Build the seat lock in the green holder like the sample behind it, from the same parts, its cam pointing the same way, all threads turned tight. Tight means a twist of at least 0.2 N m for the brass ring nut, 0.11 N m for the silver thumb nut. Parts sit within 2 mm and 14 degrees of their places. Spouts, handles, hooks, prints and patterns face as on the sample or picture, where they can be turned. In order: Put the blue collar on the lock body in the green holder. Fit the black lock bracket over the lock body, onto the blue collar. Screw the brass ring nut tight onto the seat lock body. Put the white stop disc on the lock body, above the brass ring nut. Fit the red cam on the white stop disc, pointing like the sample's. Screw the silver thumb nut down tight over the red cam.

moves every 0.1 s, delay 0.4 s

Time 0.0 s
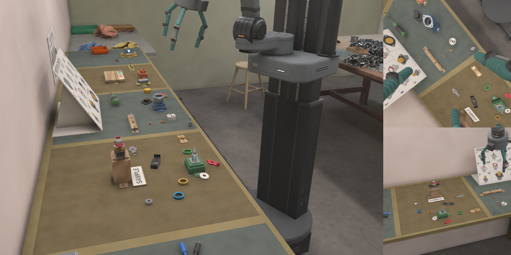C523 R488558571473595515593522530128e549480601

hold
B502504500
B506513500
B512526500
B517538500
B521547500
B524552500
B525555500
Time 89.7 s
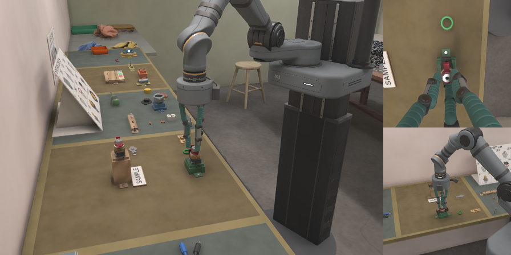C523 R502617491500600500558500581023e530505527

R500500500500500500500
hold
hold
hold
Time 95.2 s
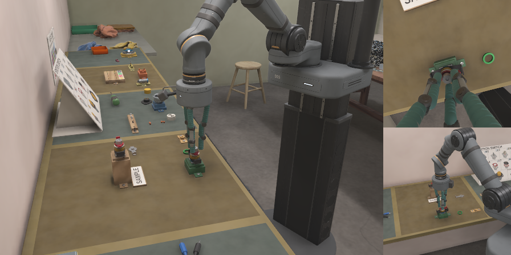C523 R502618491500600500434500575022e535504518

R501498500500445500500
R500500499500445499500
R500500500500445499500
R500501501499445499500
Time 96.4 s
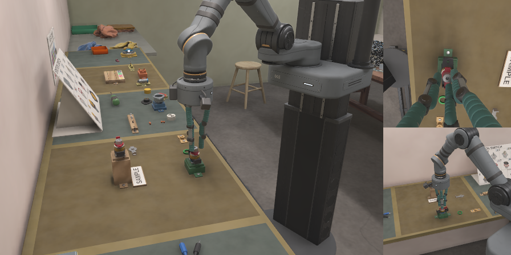C523 R502617491499600501462500408022e533503522

R500500500500445500500
R500500500500445499500
R500500500500445499500
R500500500500444500500
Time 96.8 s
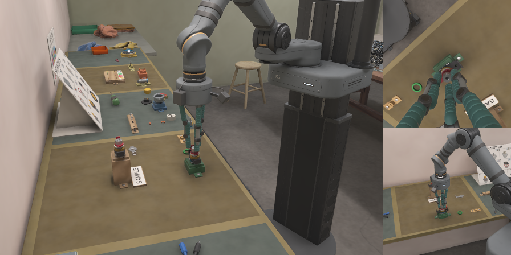C523 R502617491500600500542500409022e531503523

R500500500500444500500
R500500500500445499500
R500500500500445499500
R500500500500445499500
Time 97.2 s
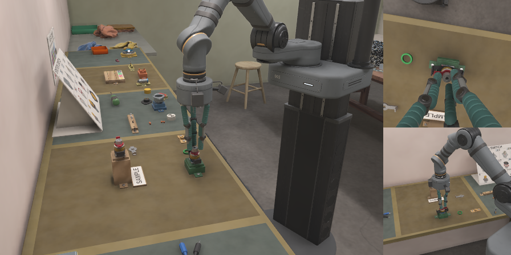C523 R502617491500600500596500471022e531504525

R500500500500445500500
R500503500500445500500
R500505500500449499489
R500504500500468499500
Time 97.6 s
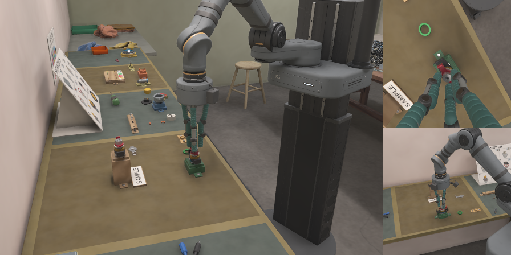C523 R502617491500600500585500552022e530504526

R500502500499488500500
hold
hold
R500500500500501500492
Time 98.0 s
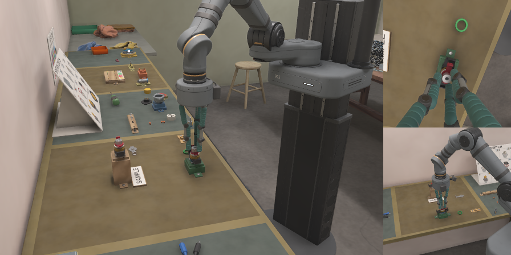C523 R502618491500600501521499598022e530506526

hold
hold
R500500500500522500500
R500500500501543500500
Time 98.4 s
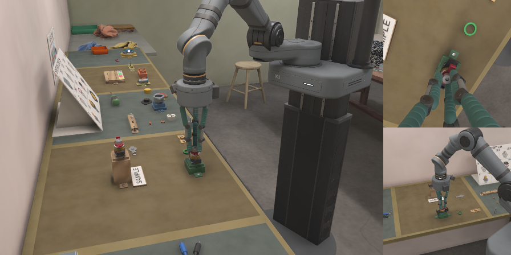C523 R502618491500600500510500599018e530506527

R500500500501550500500
R500500500500551500500
R500500500500552500500
R500500500500551500500
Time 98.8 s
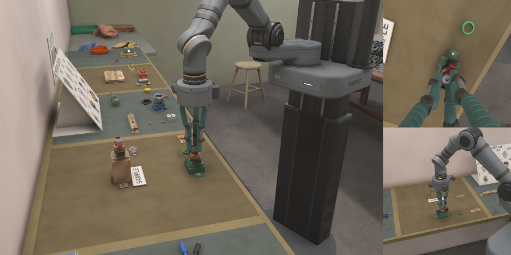C523 R502618491500600500524500597018e530506527

R500500500500551500500
R500500500500552500500
R500500500501552500500
R500500500501551500500
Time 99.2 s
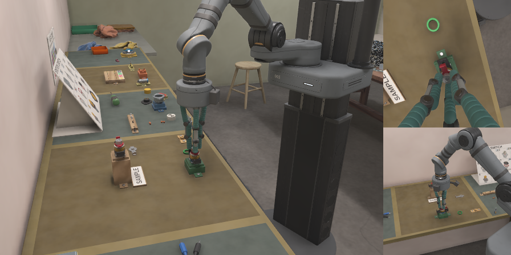C523 R502618491500600500585500553018e530505525

R501500500500551500500
R501500500500549501500e501500501
R501500500500537500500
R500500500500524499500
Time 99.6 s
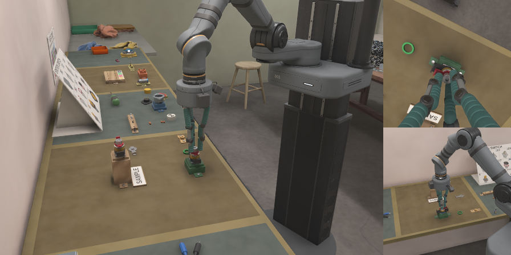C523 R502618491500600500597500478018e530505524

R500500500500518500500
R501500500500517500500
R501500500500517500500
R500500500500519500500
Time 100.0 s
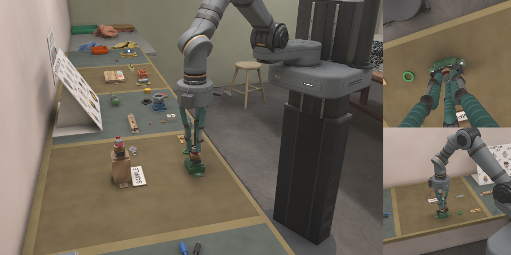C523 R502618491499600500565501424018e531504524

R500500500500531500500
R500500500500544500500
R500500500500550500500
R500500500500551500500
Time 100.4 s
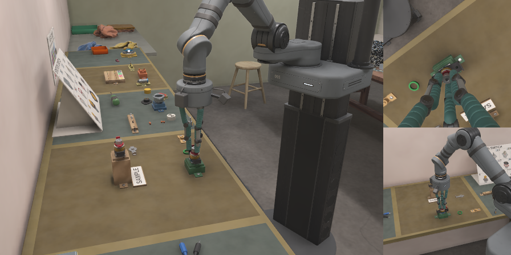C523 R502618491500600500538500407018e531504524

R501500500501551500500
R501500499501551500500
R500501500500551500500
R500501500500552500500
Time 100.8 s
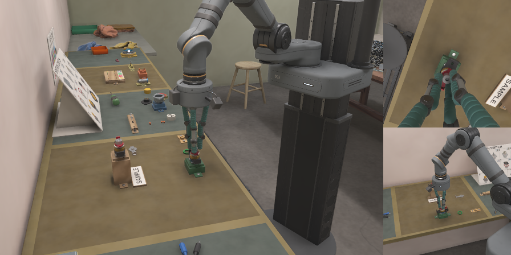C523 R502618491500600500479500402018e531504523

R500501500500552500500
R501501499501551500500
R501501499500551500500
R500501500500551500500
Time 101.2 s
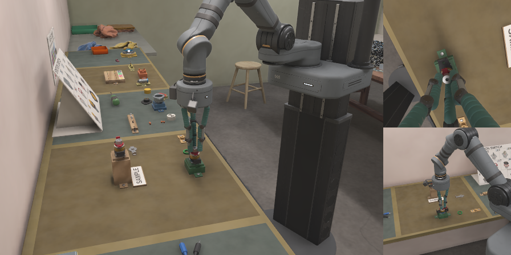C523 R502618491500600500417500445018e532504521

R500501500500551500500
R500501499501548500500
R501501499501530500500
R501501500500510500500
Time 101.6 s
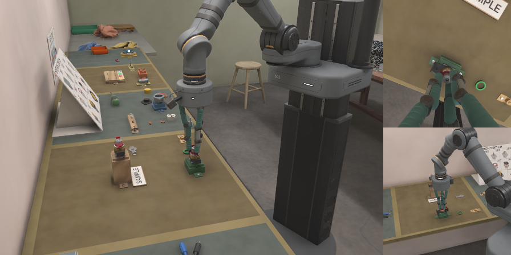C523 R502618491500600500402500520018e534503520

R500501500
hold
R500501499500500500510
R501501499500500500504
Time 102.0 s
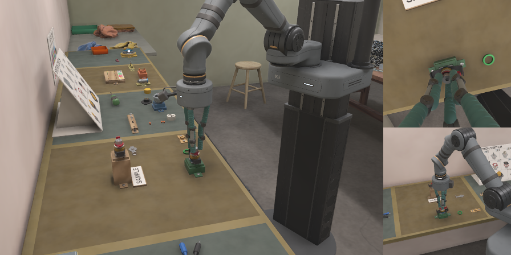C523 R502618491500600500432500573018e535504518

hold
R500500500
R500499500500496500500
R500497500500476500500
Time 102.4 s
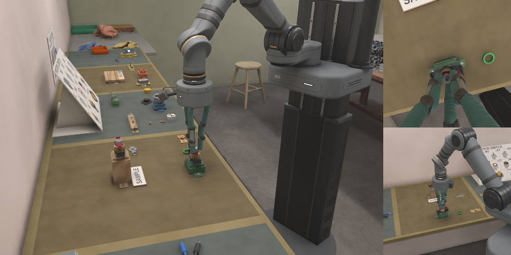C523 R502618491500600500435500576018e535504519

R499495500500456500500
R499496500500447500500
R500498500500445500500
R500500501500444499500
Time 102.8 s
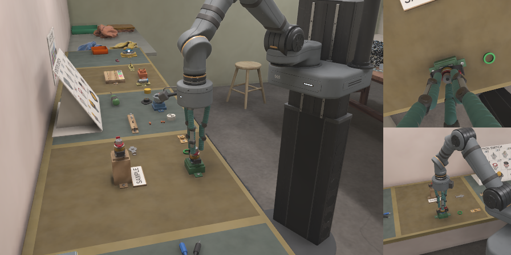C523 R502619491500600500434500575022e535504519

R500500501500444499500
R500500500500445500500
R500500500500445500500
R500500500500445499500
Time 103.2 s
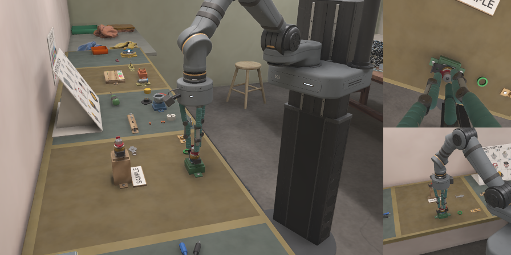C523 R502617491500600500400500509022e534503520

R500500500500445499500
R500500500499445499500
R500500500499445499500
R500500500500444500500
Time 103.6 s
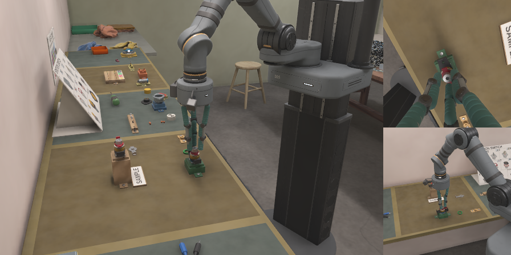C523 R502617491499600501427500432022e533503521

R499500500500444500500
R499500500500445499500
R500500500500445499500
R500500500500445499500
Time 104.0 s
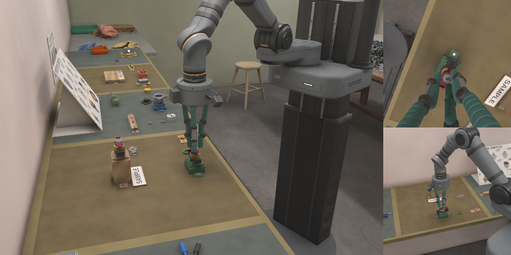C523 R502617491500600500501500400022e532503523

R500500500500445500500
R500500500500445500500
R500500500500445499500
R500500500500444499500
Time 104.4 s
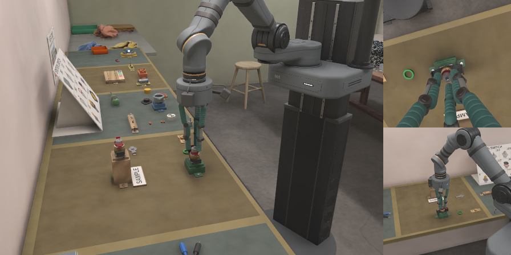C523 R502617491500600500576500435022e531504524

R500500500500444499500
R500500500500445500500
R500501500499445500500
R500503500500445499500
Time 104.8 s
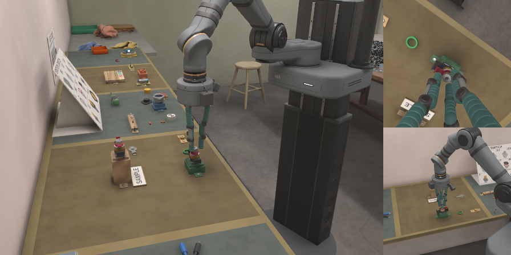C523 R502617491500600500599500512022e531504525

R500505500500449499490
R500504500500468500500
R500501500500488500500
R500500500500498500500
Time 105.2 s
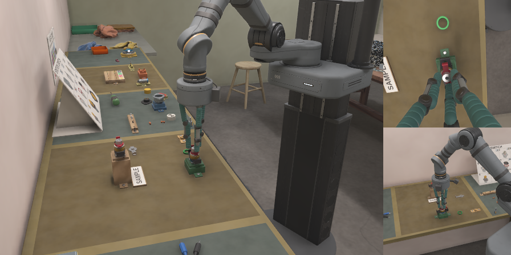C523 R502617491500600500557500582022e530505526

R500500500
R500500500500501500492
hold
hold
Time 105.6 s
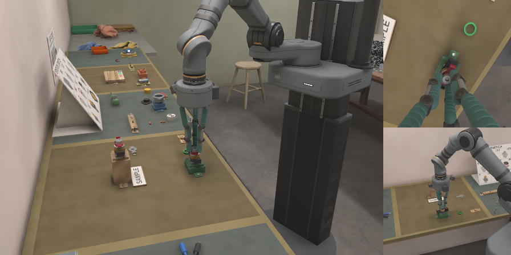C523 R502619491500600500510500599018e530506526

R500500500500521500500
R500500500500543500500
R500500500500551500500
R500500500500551501500
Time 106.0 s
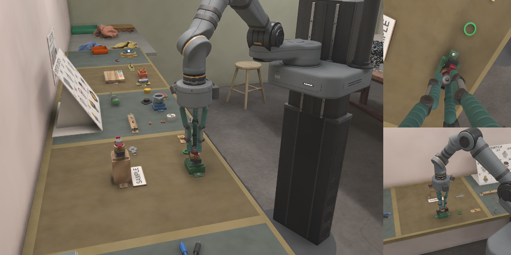C523 R502619491500600500511500599018e530506526

R500500500500551501500
R500500500500552500500
R500500500500552500500
R500500500500551500500
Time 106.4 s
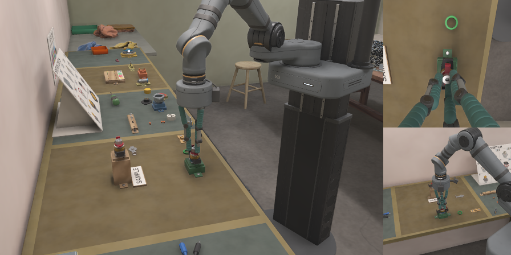C523 R502619491500600500550500587018e530506526

R500500500500551500500e499501500
R500500500500551500500
R500500500500551500500
R500500500500552500500
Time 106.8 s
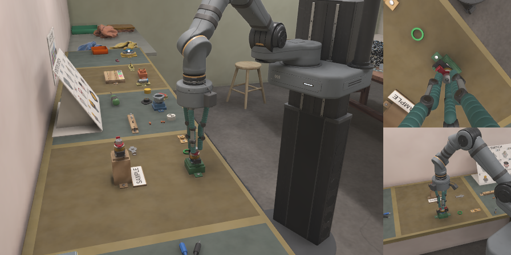C523 R502619491500600500599500516018e530505525

R501500500501552500500
R500500500500551500500
R500500500500551500500
R500500500500551500500
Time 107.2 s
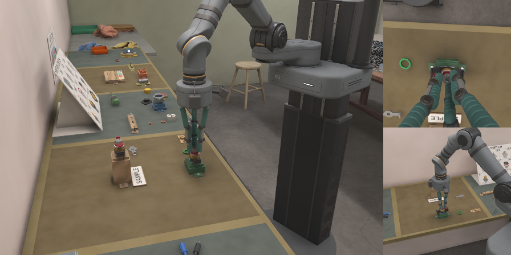C523 R502619491500600500587500451018e530505524

R501500500501551501500
R501500500501551501500
R500501500500552500500
R500501500500552500500
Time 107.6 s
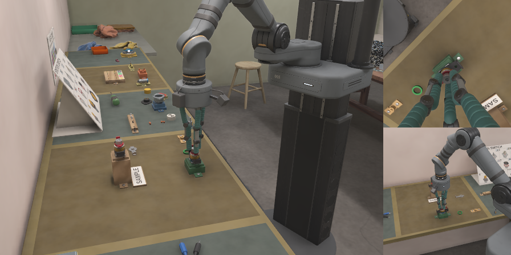C523 R502619491500600500518500402018e531504523

R500501500500551500500
R501501499501551500500
R501501499501551500500
R500501500500551500500
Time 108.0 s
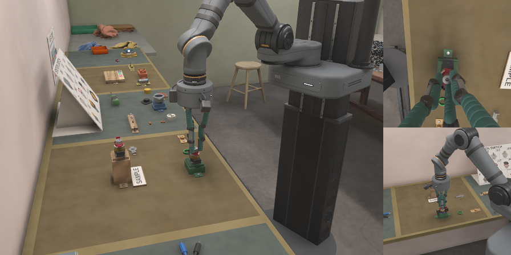C523 R502619491500600500444500417018e532504521

R500501500500551500500
R500501499500552500500
R501501499501552500500
R501501499500548500500
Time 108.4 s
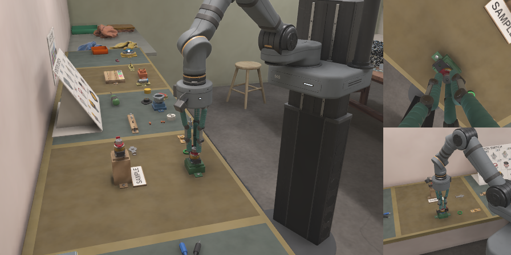C523 R502619491500600500402500481018e533504520

R500501500500529500500
R500501500500510500500
hold
hold
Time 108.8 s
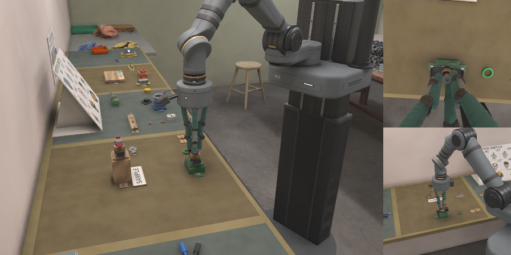C523 R502619491500600500417500556018e534504519

R500501499500500500510
R500501499500500500504
hold
R500500500
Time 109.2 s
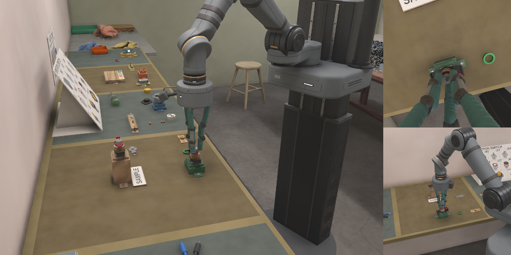C523 R502619491500600500434500575018e535504518

R500499501500496500500
R500497501500476500500
R500495500500456499500
R500496500500447499500
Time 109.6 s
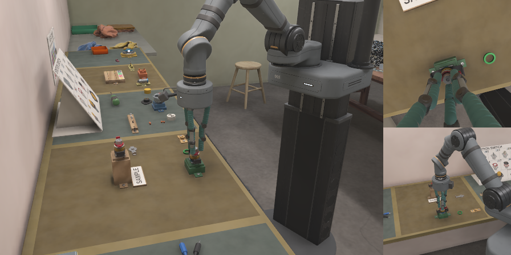C523 R502619491500600500435500576022e535504518

R499498500500445500500
R500500500500444500500
R501500500500444500500
R500500500500445499500
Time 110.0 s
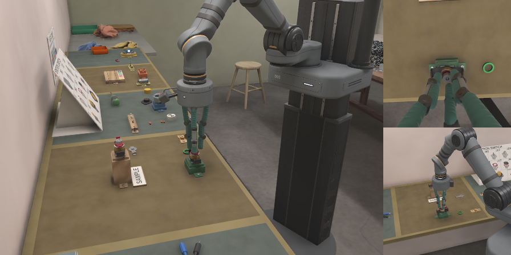C523 R502618491500600500413500549022e535503519

R500500500500445499500
R500500500499445499500
R500500500499445500500
R500500500500445500500
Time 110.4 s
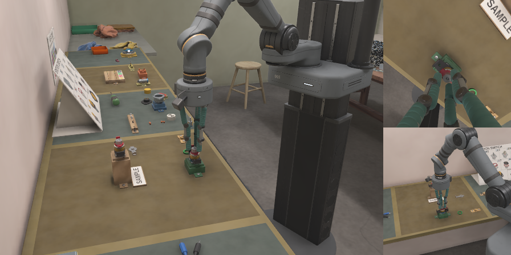C523 R502617491500600500405500467022e534503520

R500500500500445499500
R500500500500445499500
R499500500499445500500e496502507
R500500500499444500500
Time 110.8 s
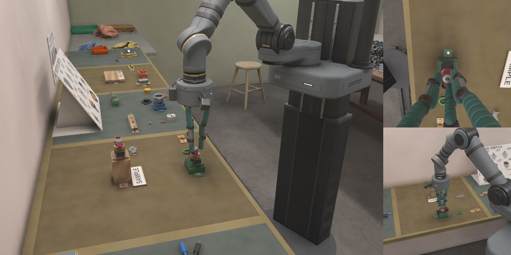C523 R502617491500600500461500408022e533503522

R500500501500445499500
R500500500500445499500
R500500499500445500500
R500500500500445500500
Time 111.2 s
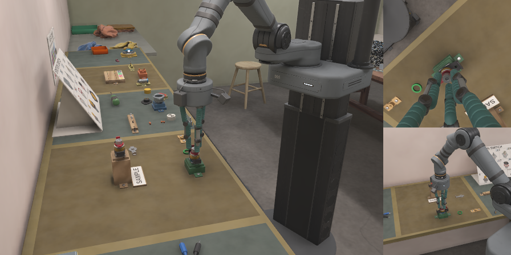C523 R502617491500600500542500409022e531504523

R500500500500445499500
R500500500500445499500
R500501500500444500500
R500500500500444500500
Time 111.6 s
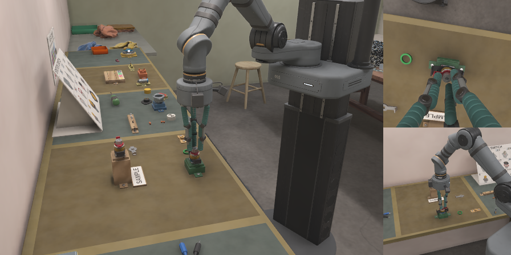C523 R502617491500600500596500470022e531504525

R500500500500445500500
R500503500500445500500
R500505500500449499490
R500504500500468499500
